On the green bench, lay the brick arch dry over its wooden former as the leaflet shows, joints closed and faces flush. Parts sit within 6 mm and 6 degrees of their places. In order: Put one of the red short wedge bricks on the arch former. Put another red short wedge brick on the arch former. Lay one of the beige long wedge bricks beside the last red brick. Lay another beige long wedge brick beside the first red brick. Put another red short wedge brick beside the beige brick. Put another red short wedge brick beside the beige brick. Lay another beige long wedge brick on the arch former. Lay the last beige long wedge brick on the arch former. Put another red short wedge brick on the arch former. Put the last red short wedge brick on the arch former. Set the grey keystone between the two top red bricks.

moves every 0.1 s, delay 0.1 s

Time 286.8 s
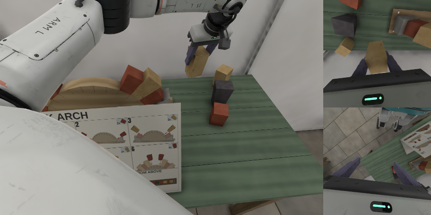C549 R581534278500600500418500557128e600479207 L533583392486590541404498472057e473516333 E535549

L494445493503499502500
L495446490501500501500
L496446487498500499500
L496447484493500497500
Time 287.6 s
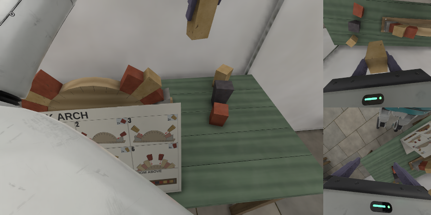C549 R581534278500600500418500557128e600479207 L528541382492596525404499472057e473499327 E535549

L497504485484500494500
L496517488486500496500
L497520492490500497500
L499513495495500499500
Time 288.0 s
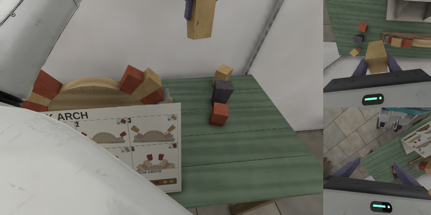C549 R581534278500600500418500557128e600479206 L527545376499600503404500472057e472503329 E535549

hold
hold
hold
hold
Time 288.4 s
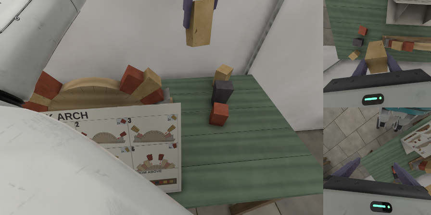C549 R581534278500600500418500558128e600479207 L527547375500600500404500472057e472504330 E535549

B501500506
B503500516
B504500527
R499500501 L498498500 B506500537
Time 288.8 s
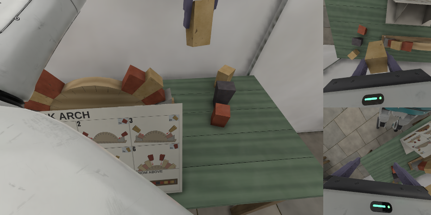C549 R581534278500600500418500557128e600479208 L527547375500600501404500472057e470504330 E535549

B508500547
L498497500 B510501556
B511501564
L498498500 B511501570
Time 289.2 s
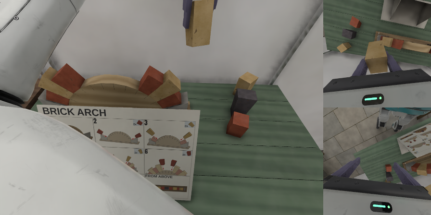C549 R581534278500600500418500557128e601479210 L526547375500600501404500472057e468504330 E535549

R499499500 B512501574
B513501577
R499500500 B513501578
B512501577
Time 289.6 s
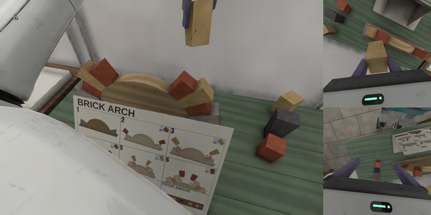C549 R581534279500600500418500557128e601479211 L526547375500600500404500472057e468504330 E535549

B512501575
B512500571
B511500566
B509501559
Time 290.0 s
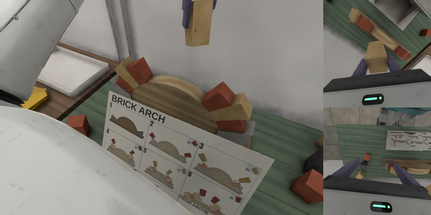C549 R581534279500600500418500557128e601479210 L526547375500600500404500472057e468504330 E535549

B508501550
R499499498 B507500541
L501497498 B505500531
R502500498 B503500521
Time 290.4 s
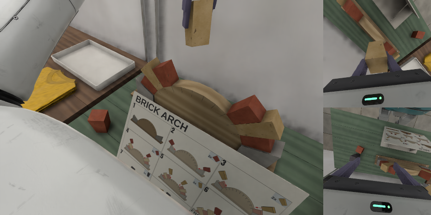C549 R581534279500600500418500557128e600479208 L526547375500600500404500472057e470504330 E535549

L501497498 B502500510
R500500498 L501497498 B497500510
B490500522
L498496498 B484499536
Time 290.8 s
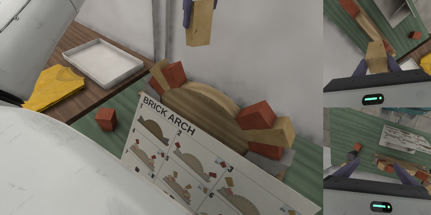C549 R581534278500600500418500557128e599479207 L527548375500600500404500472057e469504328 E535549

R497498499 L495495499 B483499538
B489500526
L502498499
L505499499
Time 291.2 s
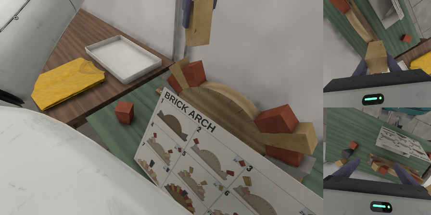C549 R582534278500600500418500558128e601479207 L526547375501600501404501472057e472504330 E535549

hold
R499499498 L499497499
hold
hold
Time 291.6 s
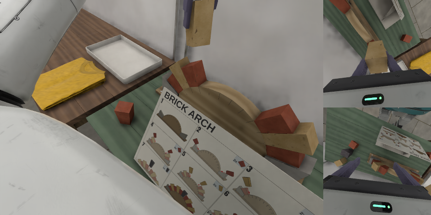C549 R581534278500600500418500557128e600479207 L527547375500600500404500472057e472504330 E535549

hold
hold
hold
E499500
E484500
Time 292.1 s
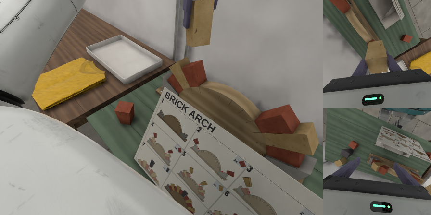C549 R581534278500600500418500557128e600479207 L526547375500600500404500472057e472504330 E535549

E456500
E423500
E399500
E392500
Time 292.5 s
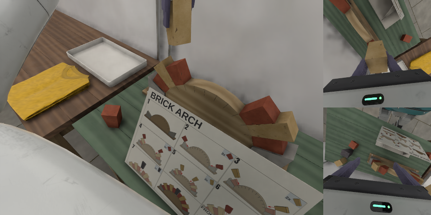C549 R570534294500600500408500539128e603479228 L496547378500600500412500453057e452504322 E523549

E406500
E437500
hold
hold
